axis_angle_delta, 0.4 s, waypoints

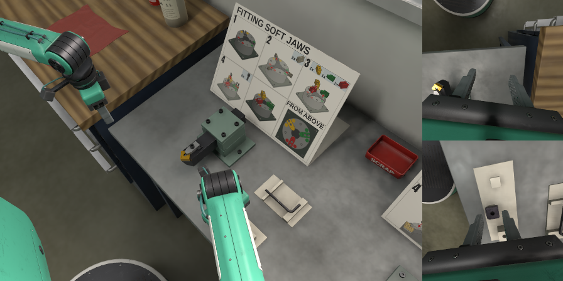R 563 -52 49, -1 0 -100, 97 23 -1, 34. L 411 329 214, 0 0 -100, 1 100 0, 60. Base. Camera 485 -362 944, 14 52 -84, 88 -46 -13

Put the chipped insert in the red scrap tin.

right position: 0.0 0.0 -2.0; rotation: 0.25 0.74 -0.62 0.4
left position: 0.1 0.0 0.1; rotation: -0.98 -0.12 -0.17 0.2
base: 0.0 0.0 0.0
